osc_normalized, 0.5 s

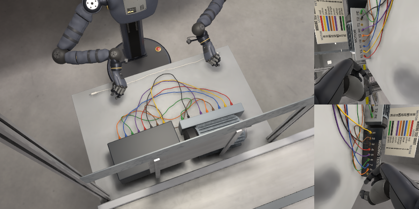R 528 -263 95, 41 -67 -62, 87 48 7, 8, tips 15 31 125, 16 64 126, 6 44 74, -10 40 66, -21 39 59. L 529 352 95, 43 66 -62, -86 50 -7, 8, tips 15 -30 125, 15 -63 125, 7 -44 74, -10 -41 66, -21 -39 60. Base. Camera 1278 -254 1688, -36 11 -93, 33 94 -2

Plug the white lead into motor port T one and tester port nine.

[-0.377, -0.396, -0.072, 0.043, -0.046, -0.554, 0.84, 0.000, 0.000, 0.000, 0.000, 0.000, 0.000, 0.000, 0.000, 0.000, 0.000, 0.000, 0.000, 0.000, 0.000, 0.000, -0.401, 0.105, -0.075, -0.043, -0.031, 0.535, 0.82, 0.000, 0.000, 0.000, 0.000, 0.000, 0.000, 0.000, 0.000, 0.000, 0.000, 0.000, 0.000, 0.000, 0.000, 0.000, 0.000, 0.000, 0.000]
